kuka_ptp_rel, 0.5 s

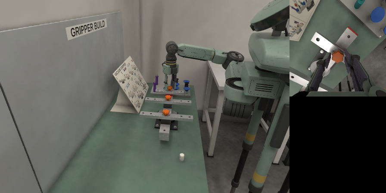R joints 92 105 -75 107 -71 100 61, 593 -269 157, 0 0 -100, -68 -73 0, 40. Torso joints 611. Base. Camera 355 824 644, 31 -84 -45, -94 -35 -1

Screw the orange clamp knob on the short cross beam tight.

PTP_REL {A1 -0.19, A2 -0.47, A3 0.40, A4 -0.06, A5 -0.23, A6 0.45, A7 -60.79}
SET_torso({t1 -1.2})
